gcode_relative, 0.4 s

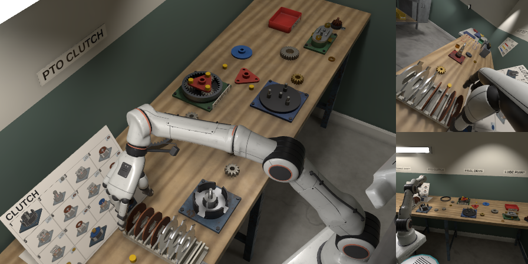R 549 466 119, -5 -4 -100, -34 94 -2, 85, tips 21 -6 177, 22 138 178, 9 62 106, -14 57 94, -30 56 84. Base. Camera -159 778 1275, 53 -42 -73, -62 -78 0

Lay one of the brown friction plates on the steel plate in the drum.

G91 G1 X7.3 Y2.8 Z-40.1 A-3.0 B2.4 C-0.4 S85.2
M100 (thumb) 0.0 -2.9 -0.3
M100 (index) 0.1 -2.3 -0.1
